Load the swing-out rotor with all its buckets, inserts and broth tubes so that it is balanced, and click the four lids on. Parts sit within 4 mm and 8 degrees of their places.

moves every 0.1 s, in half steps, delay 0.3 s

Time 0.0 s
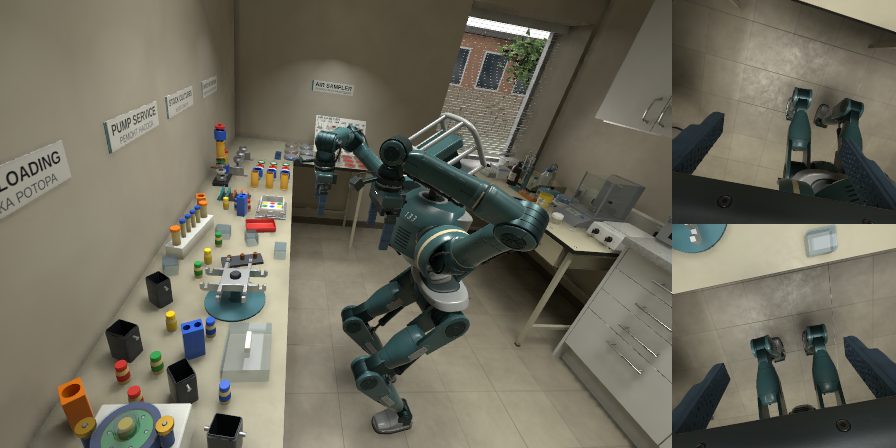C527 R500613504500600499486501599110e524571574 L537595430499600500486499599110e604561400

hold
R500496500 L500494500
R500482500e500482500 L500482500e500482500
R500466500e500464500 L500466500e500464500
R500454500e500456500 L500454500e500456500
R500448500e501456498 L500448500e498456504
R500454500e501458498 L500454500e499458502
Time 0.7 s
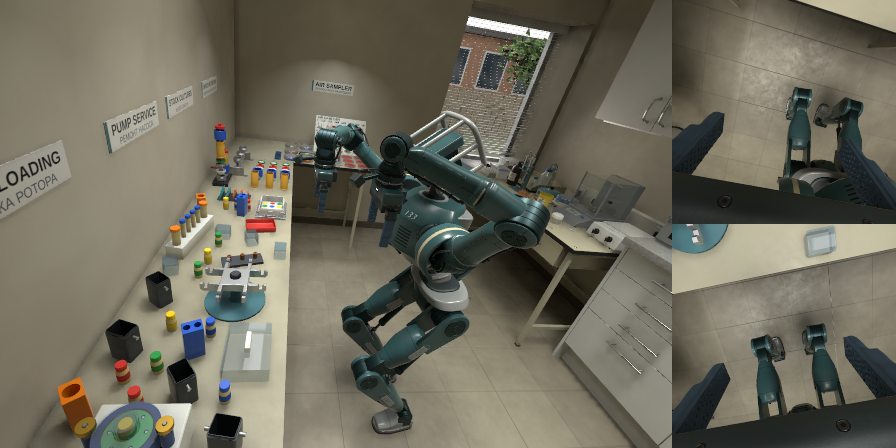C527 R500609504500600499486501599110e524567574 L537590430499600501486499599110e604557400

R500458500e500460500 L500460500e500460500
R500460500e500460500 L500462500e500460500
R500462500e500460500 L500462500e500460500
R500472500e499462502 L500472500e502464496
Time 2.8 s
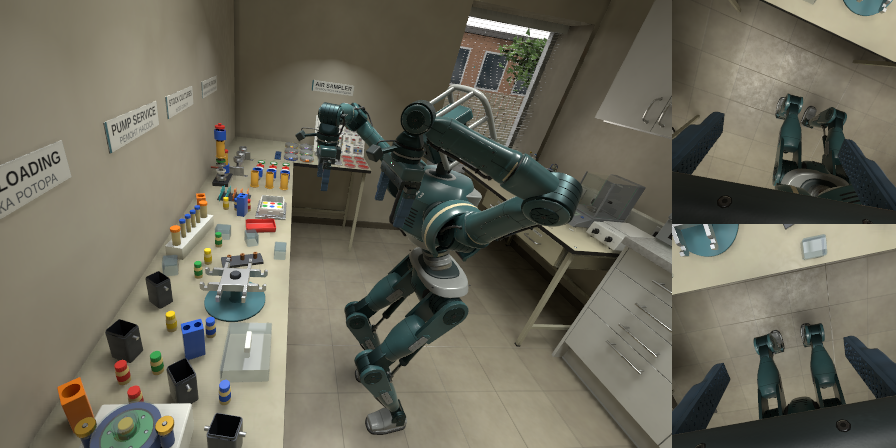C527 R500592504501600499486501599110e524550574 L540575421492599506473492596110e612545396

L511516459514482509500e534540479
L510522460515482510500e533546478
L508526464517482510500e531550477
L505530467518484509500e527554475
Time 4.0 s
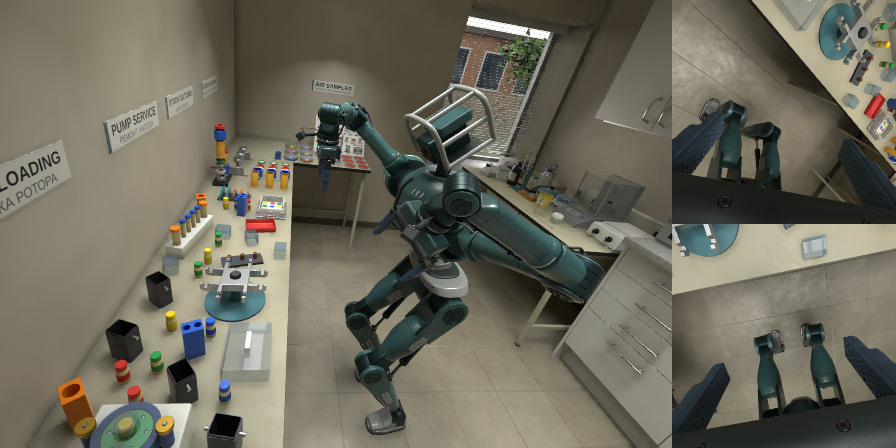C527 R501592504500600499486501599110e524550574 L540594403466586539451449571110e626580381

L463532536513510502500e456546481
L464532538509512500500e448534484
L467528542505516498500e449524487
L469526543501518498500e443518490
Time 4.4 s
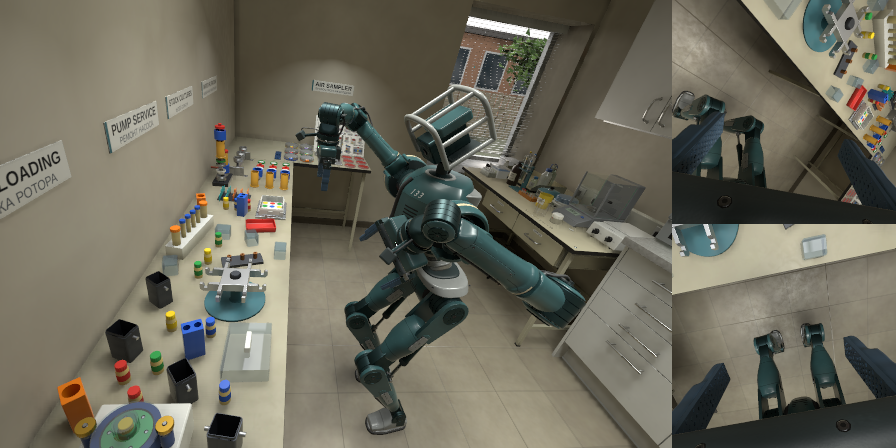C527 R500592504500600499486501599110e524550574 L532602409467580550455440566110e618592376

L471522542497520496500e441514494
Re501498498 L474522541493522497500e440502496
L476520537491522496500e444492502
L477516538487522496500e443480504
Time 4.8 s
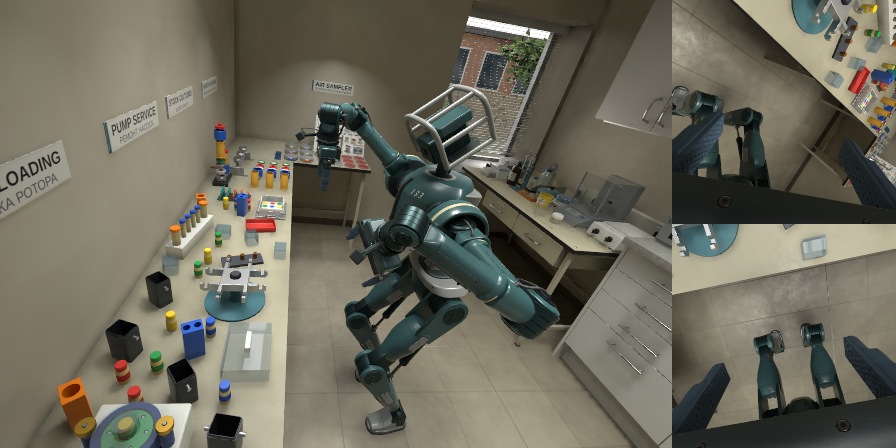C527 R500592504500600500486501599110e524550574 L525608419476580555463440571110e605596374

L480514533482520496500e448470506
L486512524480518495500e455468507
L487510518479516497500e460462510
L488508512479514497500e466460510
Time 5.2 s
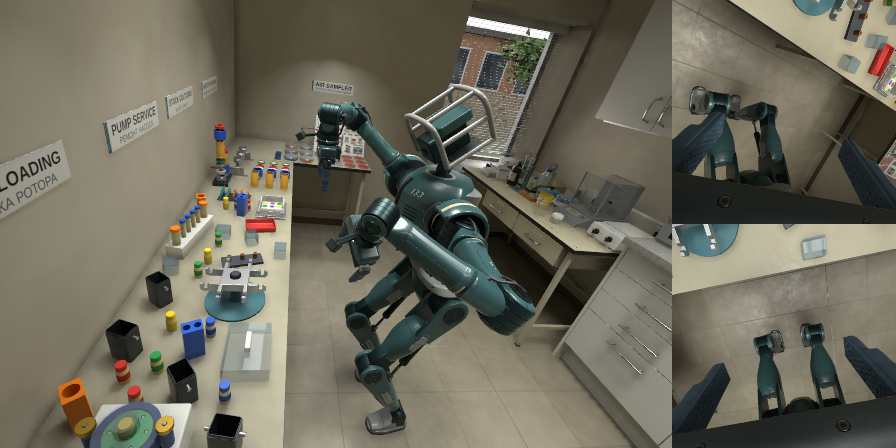C527 R500592504500600500486501599110e524550574 L520611427487586550474448582110e593592375

L490504506478512496500e470458512
L493504501478510496500e476458513
L495502496477508498500e482458514
L495498491479506499500e489456515
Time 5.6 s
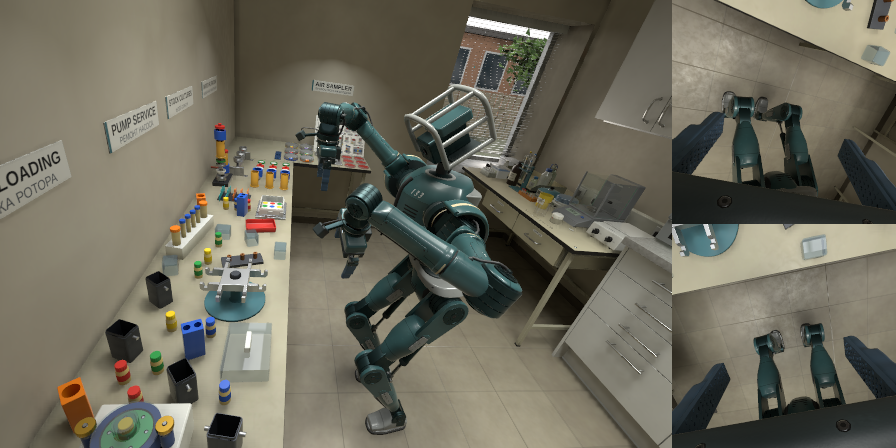C527 R500592504500600499486501599110e524550574 L517613430495593536482464591110e585584377

L496496489479504499500e490458515
L498496486481502498500e493462514
L499496484481500498500e496466513
L500494482483500499500e498470513
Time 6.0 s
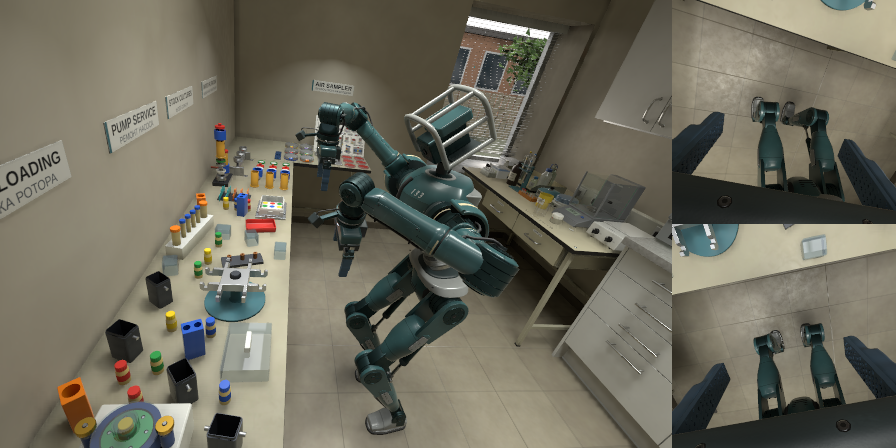C527 R500592504500600500486501599110e524550574 L516613428497598520486480597110e582574380

L499494484485500499500e501472512
L501494485489500499500e502476510
L502494487491498500500e503482508
L500494491492498498500e501486507
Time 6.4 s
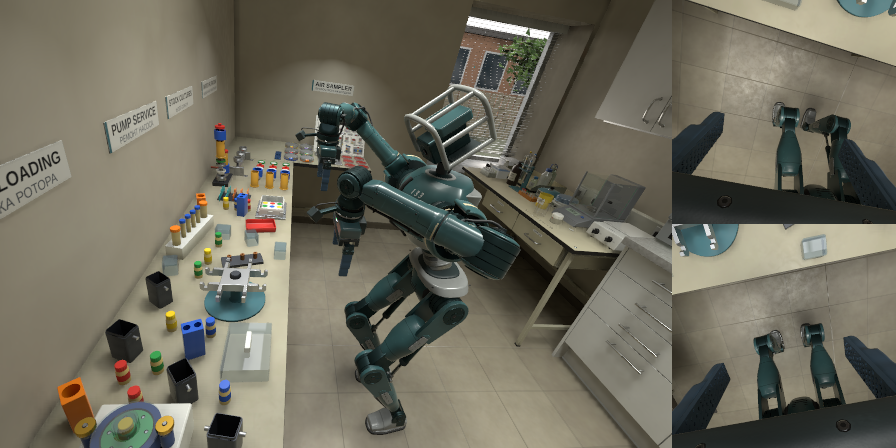C527 R500592504501600500486501599110e524550574 L516612424499600507486493599110e582567383

L501496494494500499500e499490506
Le501494503
hold
hold
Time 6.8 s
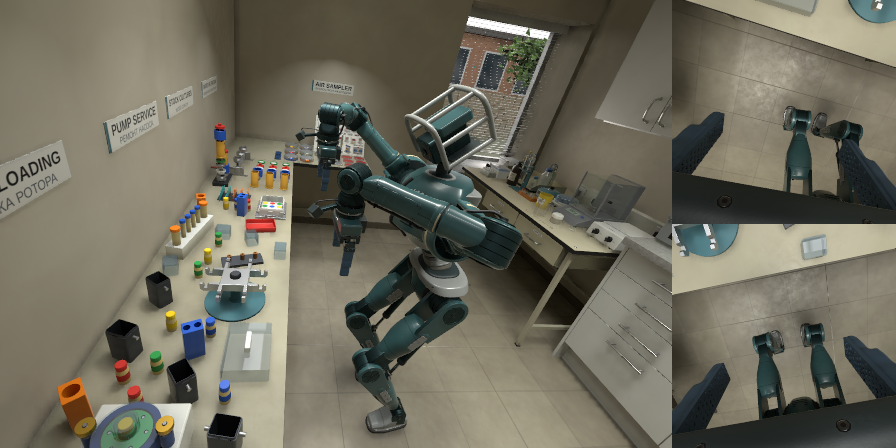C527 R500592504501600499486501599110e524550574 L516610422499600501486499599110e582564385

hold
B502501500
B511504498
B524510495
B538516492
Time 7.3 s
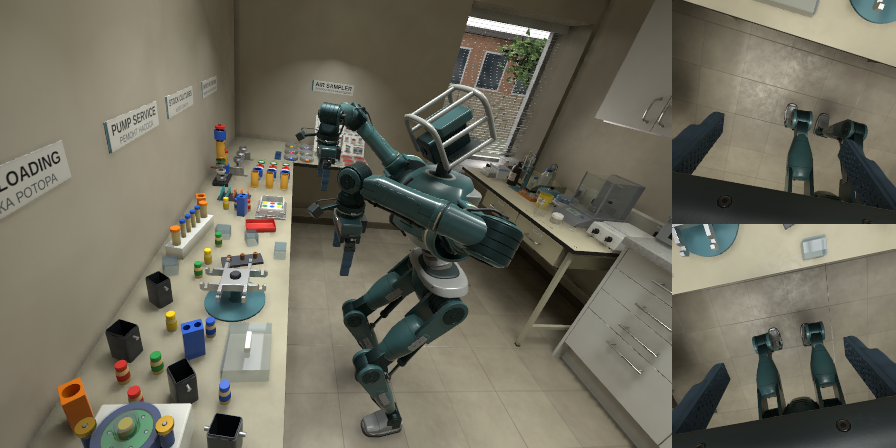C527 R500592504500600499486501599110e524550574 L516610422499600500486500599110e582564384

B546519490
B548520490
B543518491
B533514493
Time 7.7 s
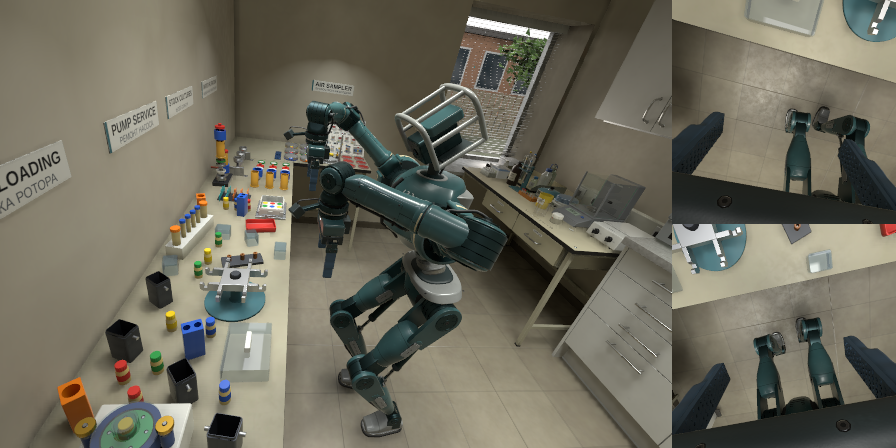C527 R486592498500600499488501599110e512550568 L500611416499600500488499599110e566564377

L502498501 B519508496
hold
hold
hold
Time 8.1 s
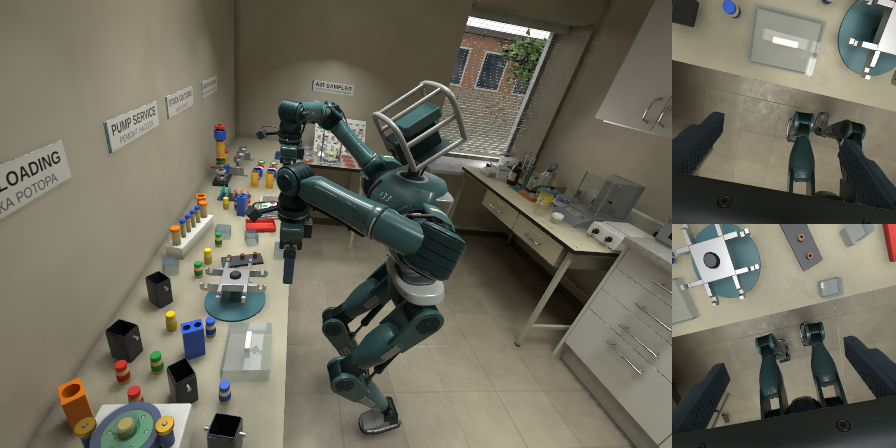C527 R471593492501600500490500600110e499550561 L484611409500600501490499600110e548564369

hold
hold
hold
hold
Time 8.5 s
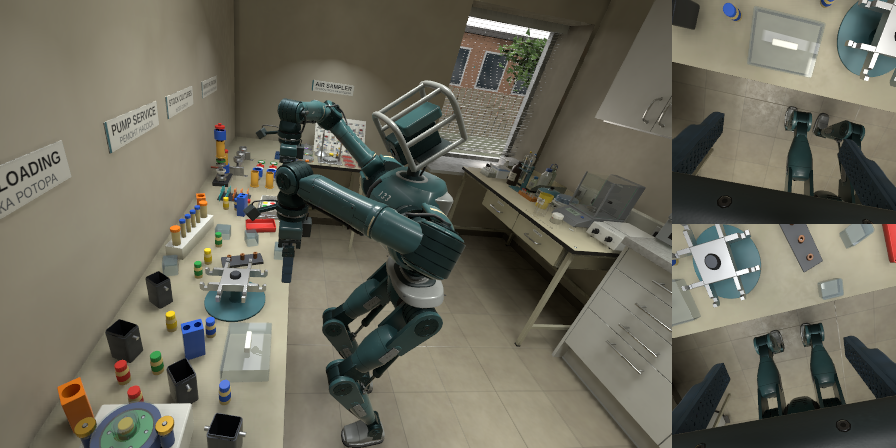C527 R472592492500600499490501600110e499550562 L485610410499600500490499600110e549564370

R499486515 L498490495500492500500e499506497
R497472534 L497482488500482500460e497510496
R498474561 L494480475500474500460
R495484584 L490484464500468500460
R494494597 L487488458498464499462
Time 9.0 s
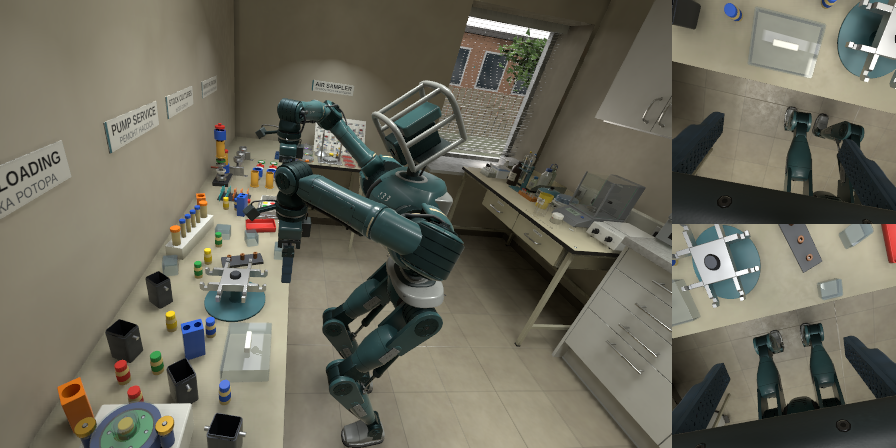C527 R472590495501600500490501600110e500549564 L484609409499600501486499599110e549565369

R495500599e524516580 L487494454498462499500
R495508599e527518577 L487498452500464500500
R496522596e526528575 L487500452500464500500
R498550574e519538562 L487500454500462500500
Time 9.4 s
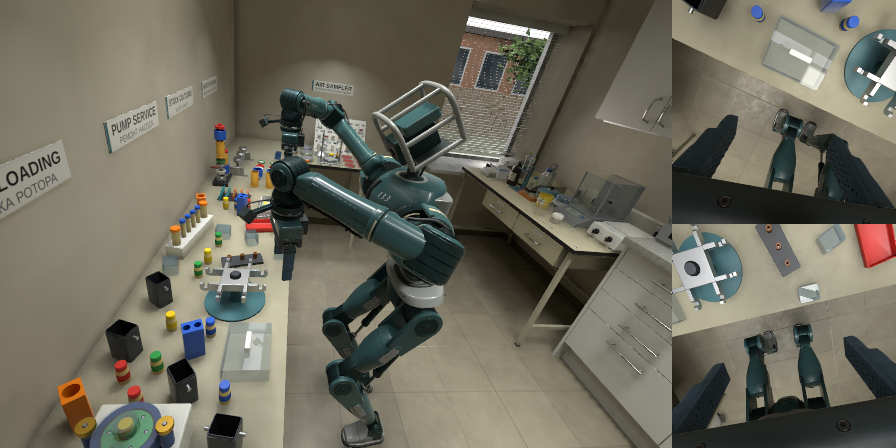C527 R471587514500600499490501600110e504552581 L482606401499600500461500592077e550565368

R497578547e509540546 L486500456500464500500
R499592521 L487500454500464500500
R502598505 L487500452499464497500
R502600501 L487502452499464497500
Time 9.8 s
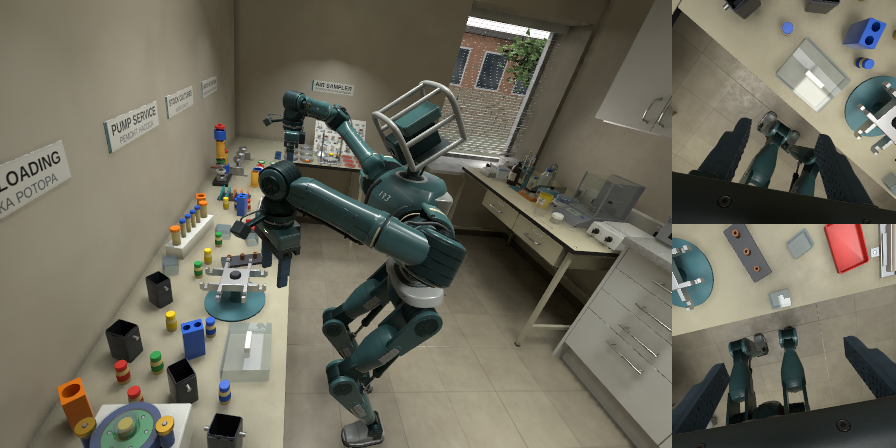C527 R470596532500600499490501600110e509560595 L479605390499600500437499577061e550566368

R500600500e490534511 L487500454500464500500
R501596498e488530506 L487500454499462502500
R501584498500498500500e488528506 L487500454500464500500e489508499
R502562501e492522503 L487500454500464500500
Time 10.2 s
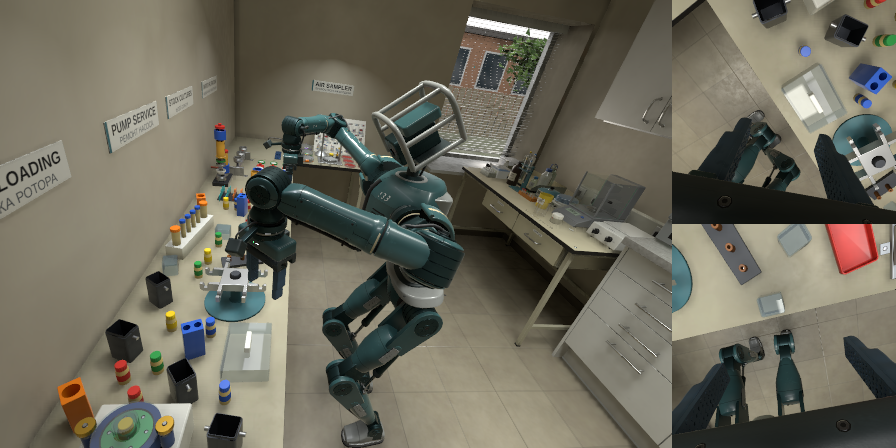C527 R470618534500600500491500600110e507569599 L476606380500600500418500557061e549567368

R502540501 L487502454498462499500
R500518500 L488500455498464499500
L487500454500464500500
L487500454500464500500
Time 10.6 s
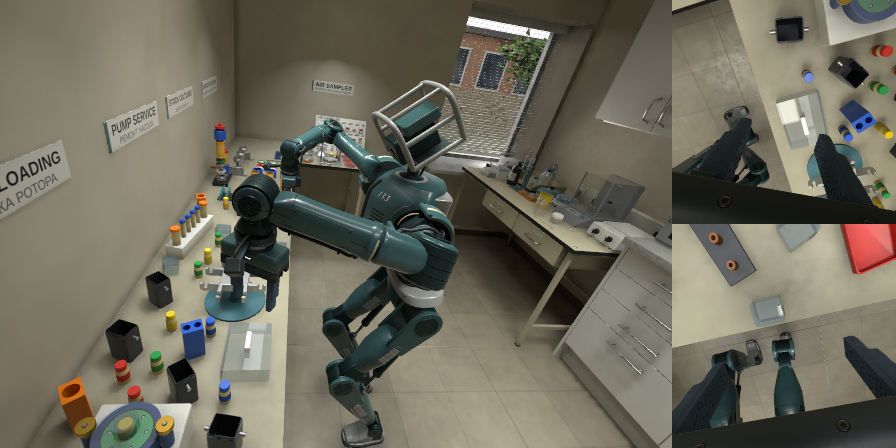C527 R470634534500600500490500599110e505574600 L473606369500600500405500531061e547568368

L487502454500464500500
L487506454500464500500
L487510454498462499500
L488520456498462499500
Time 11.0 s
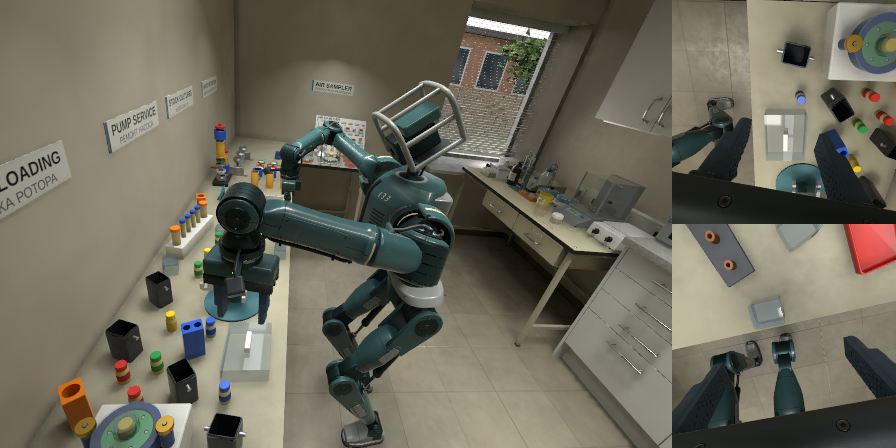C527 R470636534500600500490500599110e505574600 L470606359500600500400500503061e543568370

L489528464500464500500
L491536472500464500500
L496542480500464500500
L498546490500464500500e506528487
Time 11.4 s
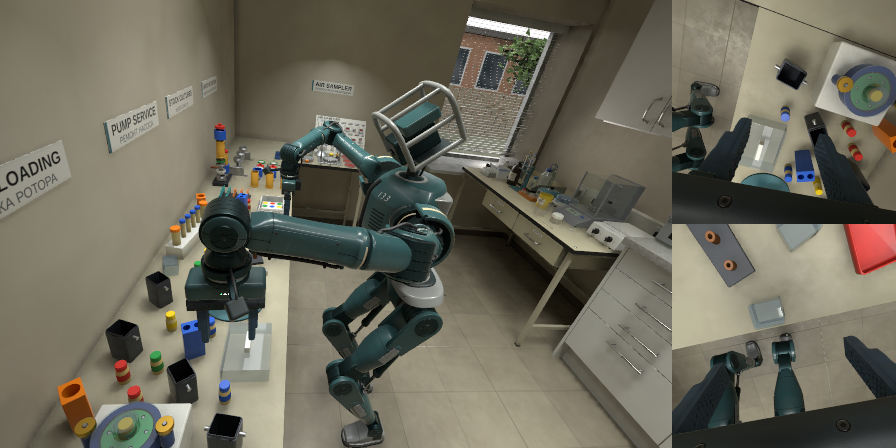C527 R470636534500600500490500599110e505574600 L468609349500600500403500474061e538569371

L499548497500462500500e510532485
L498548499500462500500e508526488
L500548500498464499500
L500548500500464500500
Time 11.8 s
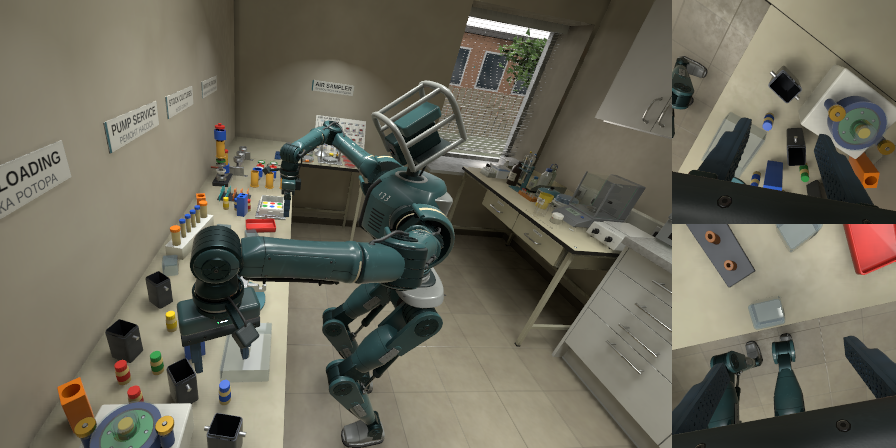C527 R470635534500600500490500599110e505574600 L467618346500600500414500449061e538575369

L500548500500462500500
L500548500500462500500e502526490
L500548500500464500500
L501548498500464500500
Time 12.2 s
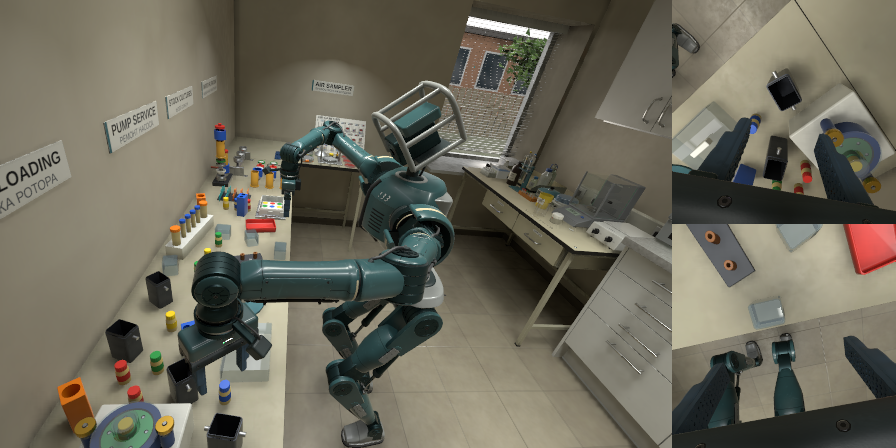C527 R470636534500600500490500599110e505574600 L467629345500600500432500426061e539579367

L500546500500464500500
L500548500500462500500
L500548500501464498500
L500546500501466498500
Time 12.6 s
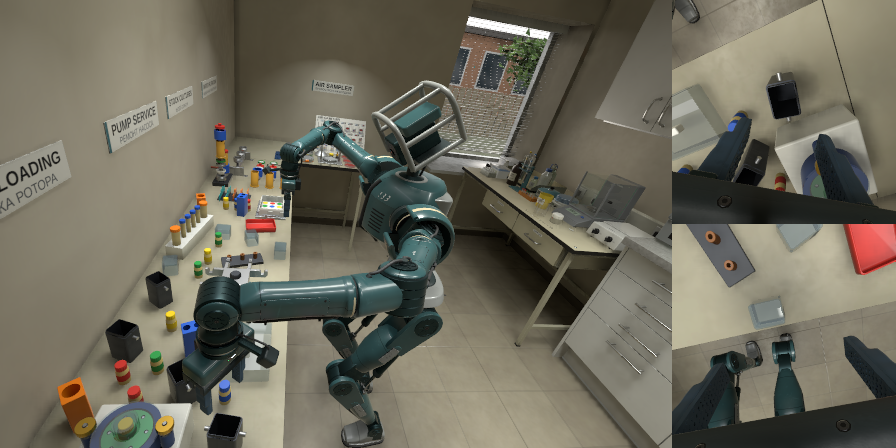C527 R470635534500600500490500599110e505574600 L467640345500600500456500410061e539584366

L498540499500468500500
L500532500499476502500
L500522500500484500500
L500510500
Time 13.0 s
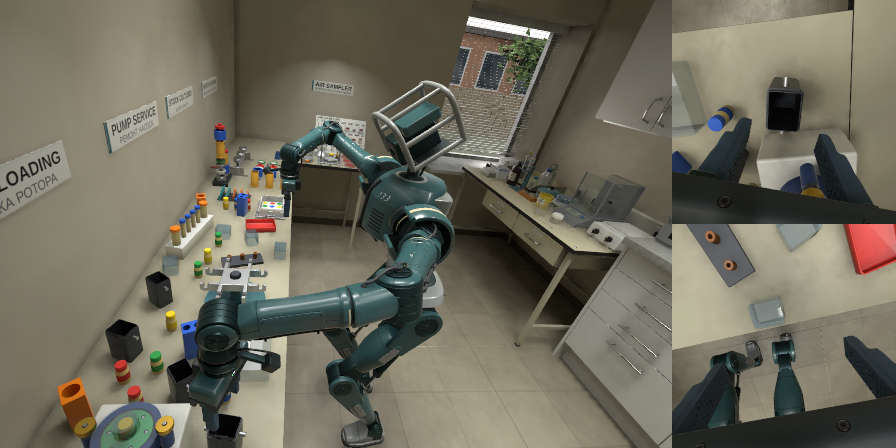C527 R470636534500600500490500599110e505574600 L467651345501600500482500402061e539587366

L499502502
hold
hold
L500516500499500502500
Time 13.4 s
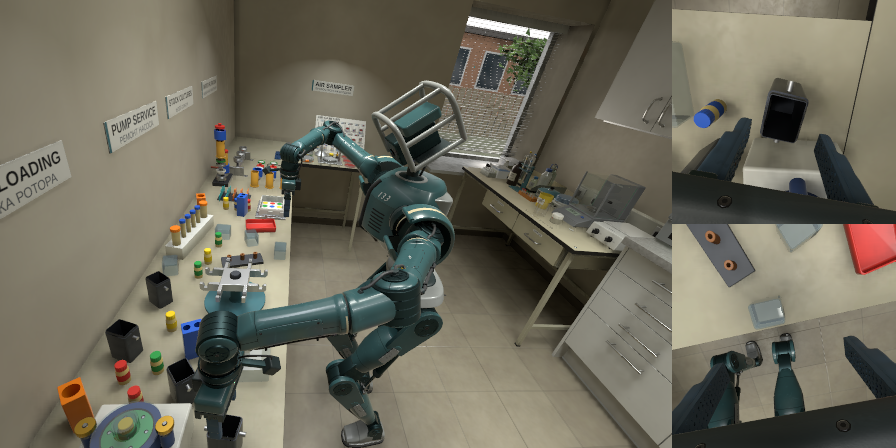C527 R470636534500600500490500599110e505574600 L467655345501600500492500400061e538588366

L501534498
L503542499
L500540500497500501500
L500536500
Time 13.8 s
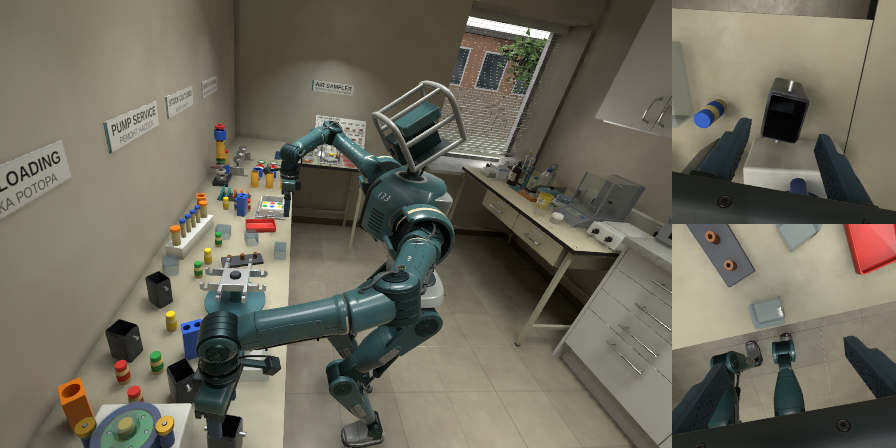C527 R470636534500600500490500599110e505574600 L467657345500600500492500400061e539589365

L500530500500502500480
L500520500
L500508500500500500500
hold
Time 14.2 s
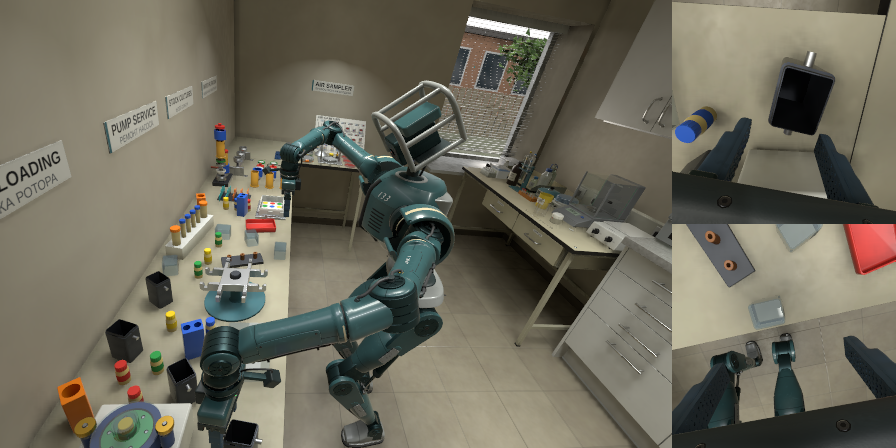C527 R470635534500600500490500599110e505574600 L467666345500600499491499400061e538592365

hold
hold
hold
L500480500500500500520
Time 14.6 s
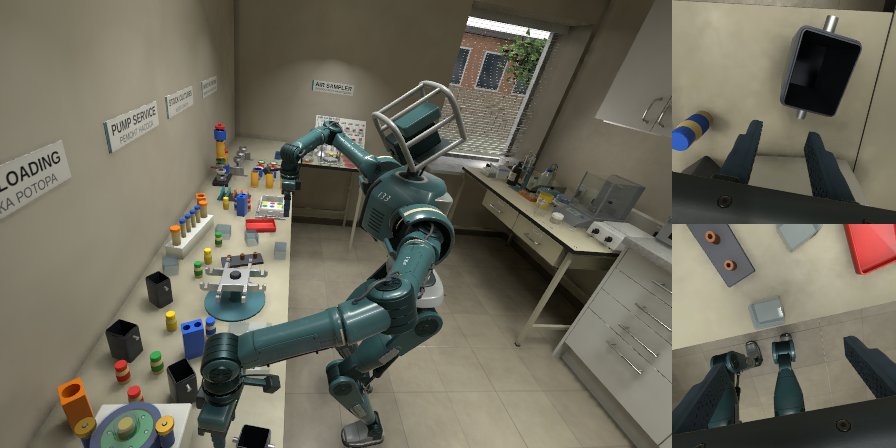C527 R470636534500600500490500599110e505574600 L467667345500600499491499400041e537592366

L503460499
L517448497
L535444492502502501500
L553464486503504499500
L561490483501504498500
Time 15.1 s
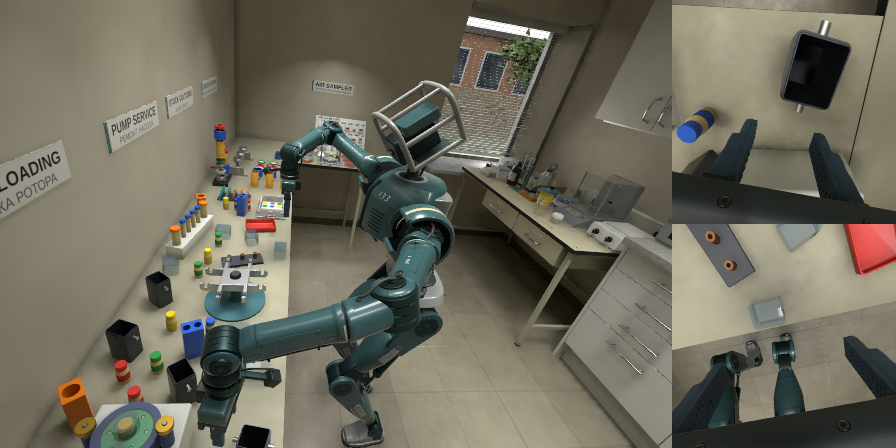C527 R470636534500600500490500599110e505574600 L468660345499600499491499400060e541590364

L549502486
L533502491500502500500
R500500500 L515500496
hold
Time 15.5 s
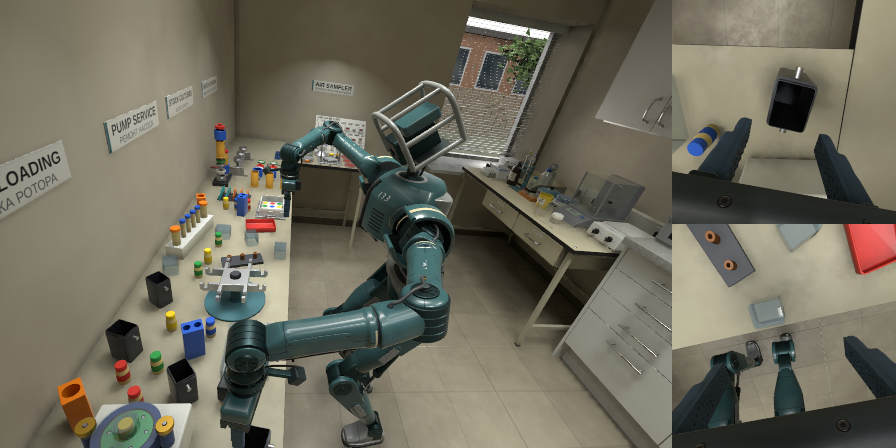C527 R470635534500600500490500599110e505574600 L480655342500600500489500401061e553591360

L500500500
hold
hold
hold
L500516500
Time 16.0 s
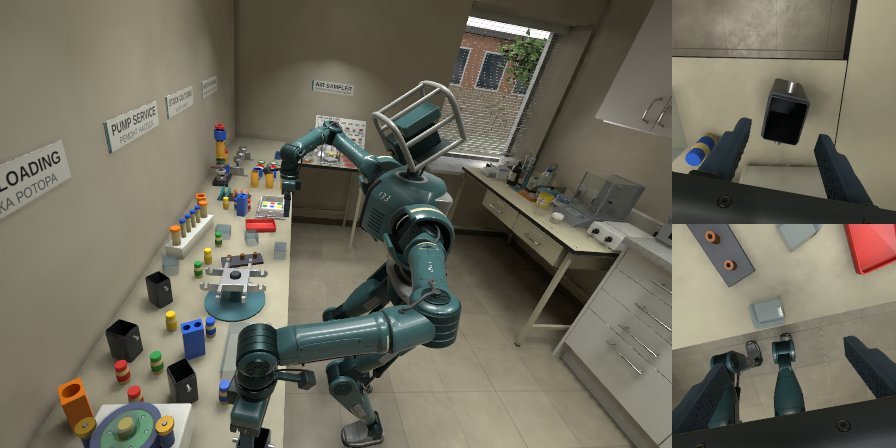C527 R470635534500600500490500599110e505574600 L482655341500600499488499401061e555591360

L500532500
L499538497
L499538497
L500534500
L500530500498500499480
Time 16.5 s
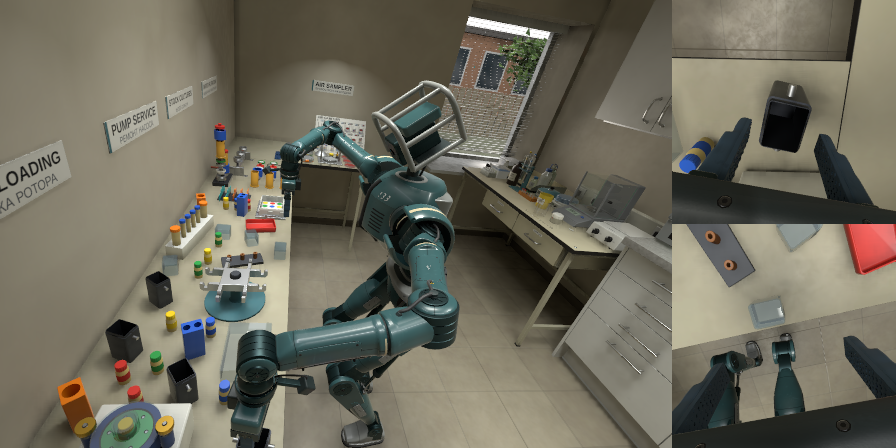C527 R470635534500600500490500599110e505574600 L482661341500600500488500401061e554592360

L500518500
L500506500
hold
hold
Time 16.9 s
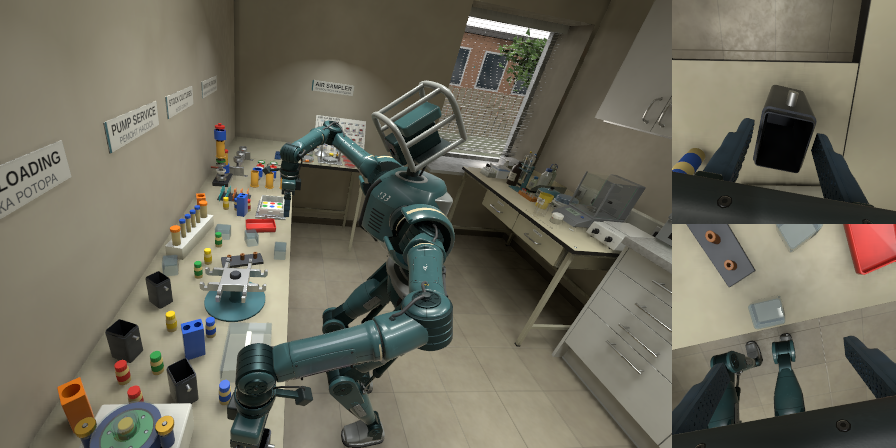C527 R470635534500600500490500599110e505574600 L482667341500600499488499401047e553594360

hold
L500502500502500501495
L503502499
hold
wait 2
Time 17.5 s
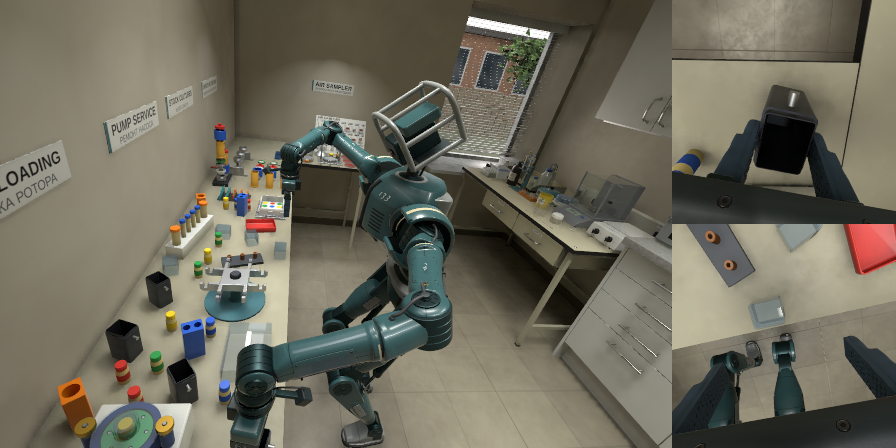C527 R470635534500600500490500599110e505574600 L482667341500600499488499401046e553594360

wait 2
L502480501
L502452501
L497422501500500500500
L496404503500502500500
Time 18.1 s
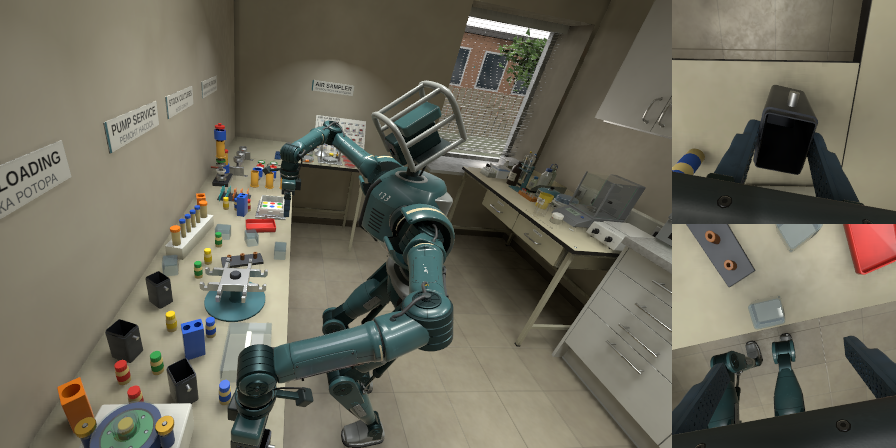C527 R470636534500600500490500599110e505574600 L483666341500600499488499401046e554594360

L498398510500512500500
L496400522500522500500
L490422548500528500500
L485446577500530500500e494478504
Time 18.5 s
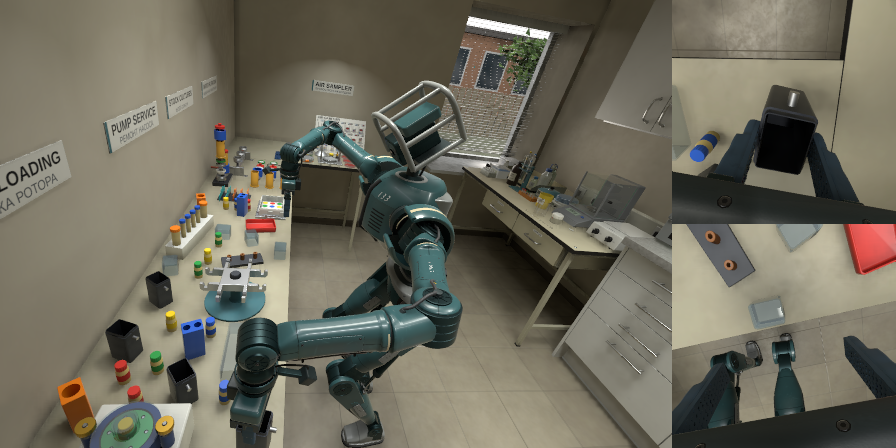C527 R470635534500600500490500599110e505574600 L482646342500600499484499401046e556590360

L484472594500530500500
L483490601500532500500
L483498601503532499500
L481498604503532499500
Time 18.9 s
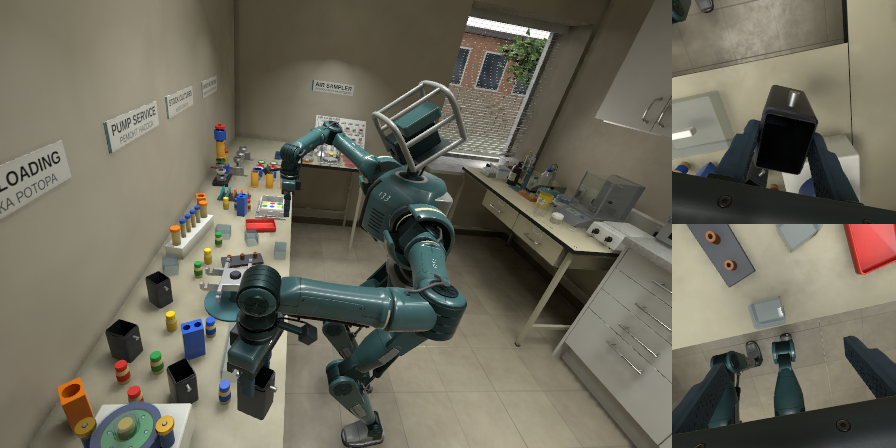C527 R470635534500600500490500599110e505574600 L479634357500600499463499407046e555586361

L481500604500530500500
L480500601500530500500e464476516
L482498602502530501500
L483496601502532501500
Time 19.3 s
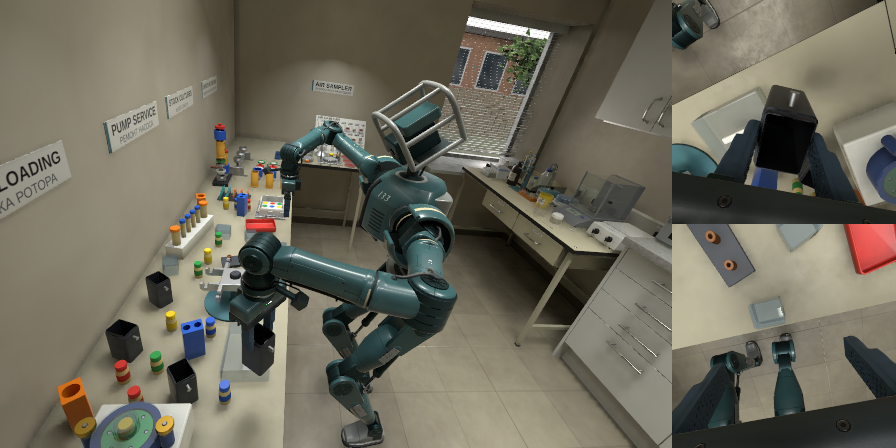C527 R470635534500600500490500599110e505574600 L475634380500600499441500419046e549584362

L483498601500532500500
L481498600500530500500
L481500600501530498500
L480498601502532501500e440478542
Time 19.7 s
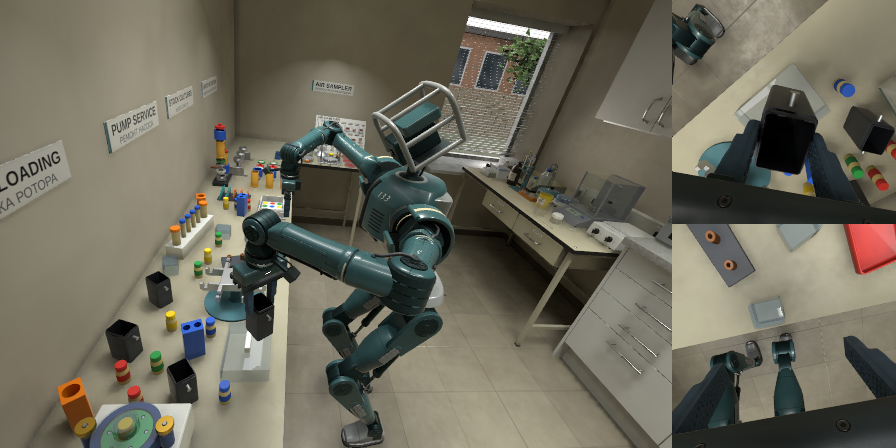C527 R470635534500600500490500599110e505574600 L471634403500600500423500436046e538579368

L480498601502530501500e442478548
L482498602500530500500e438482555
L482498602500532500500e441484558
L482498598502530501500
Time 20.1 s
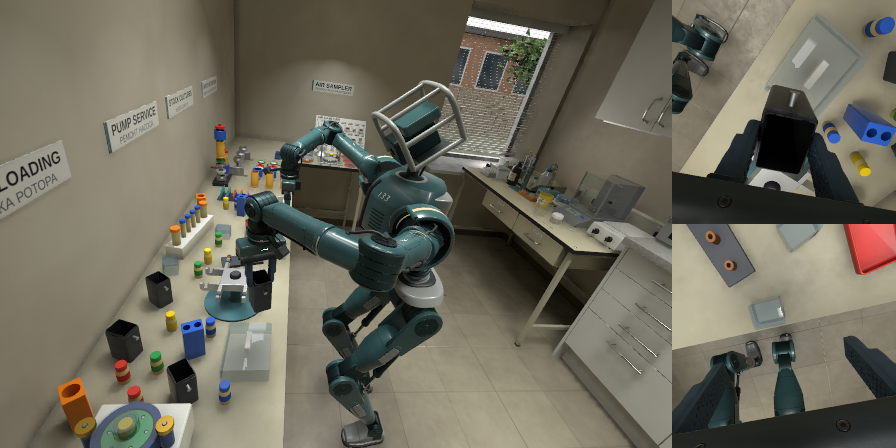C527 R470635534500600500490500599110e504574600 L467634426500600500411501455046e525575377

L482500593502528501500
L484504585500526500500
L489508561500520500500
L494510537500512500500
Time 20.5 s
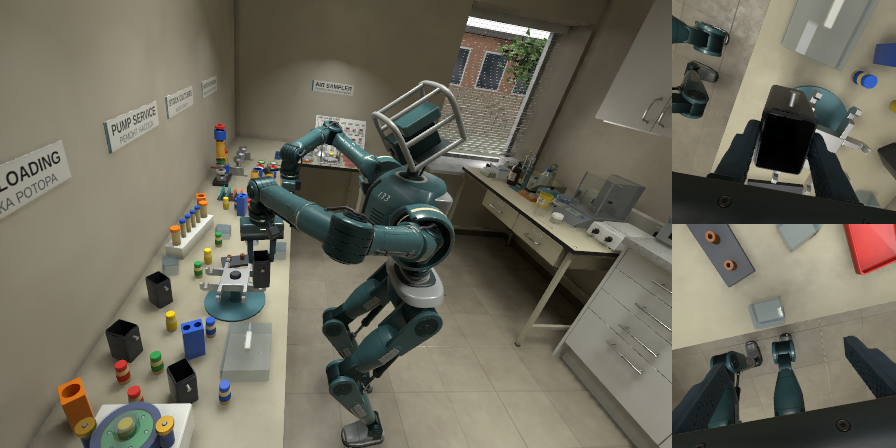C527 R470635534500600500490500599110e505574600 L463634448501600501403501478046e512573390

L497508516502506501500
hold
L501498498500500500500
hold
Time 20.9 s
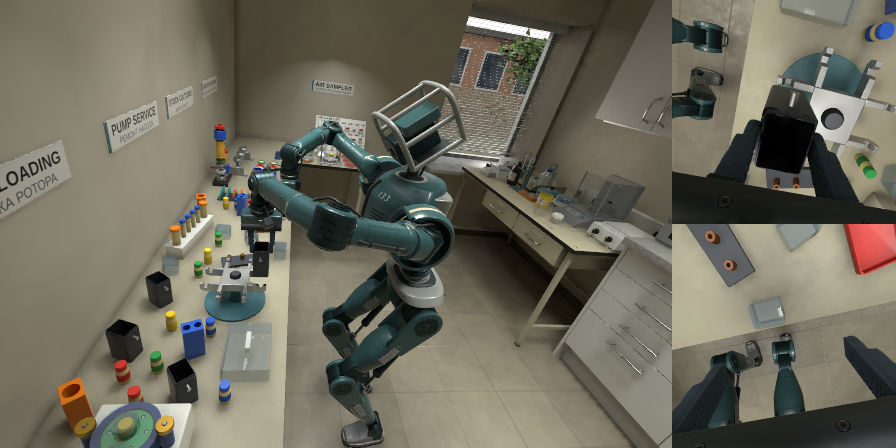C527 R470635534500600500490500599110e505574600 L462636458501600501401501488046e507574397

L500500500
L503514504499500502500
L504532506
L504544506499500502500
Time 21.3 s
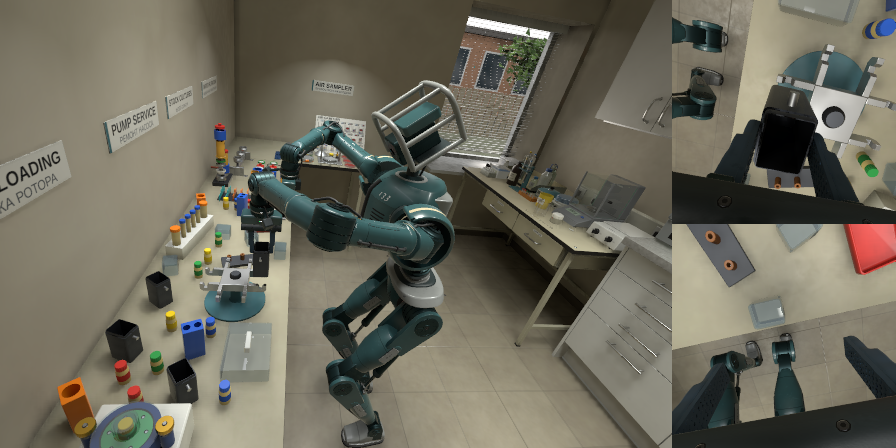C527 R470635534500600500490500599110e505574600 L462636458501600501401501488046e507574397

L503550504
L500558500
L500564500e491522505
L500558500
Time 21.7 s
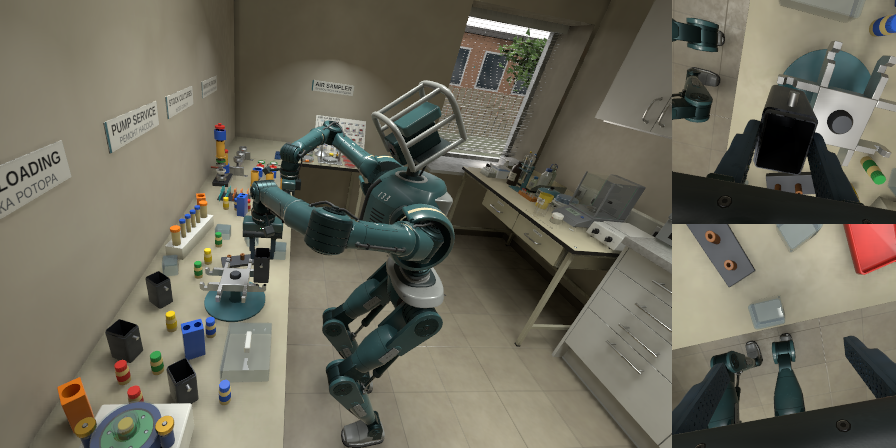C527 R470636534500600500490500599110e505574600 L462645459500600500401500488046e506578398

L500544500
L500532500
L500522500
L500516500
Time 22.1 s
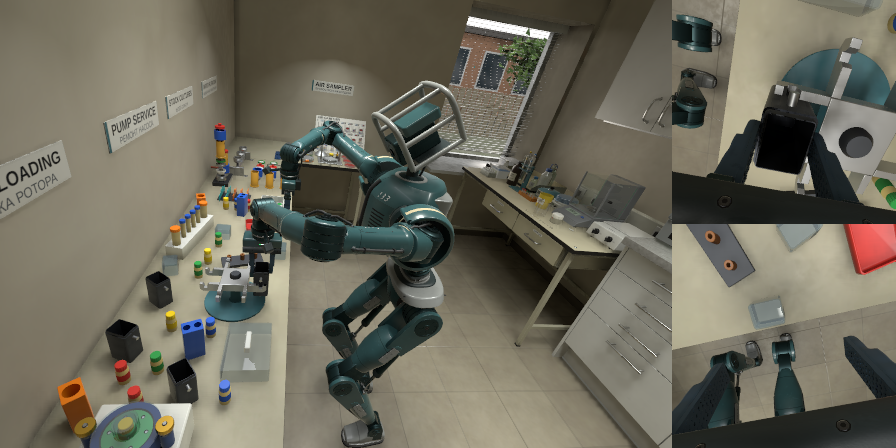C527 R470635534500600500490500599110e505574600 L462658459500600500401500489046e504583398

L500514500
hold
hold
L498498499499500502500
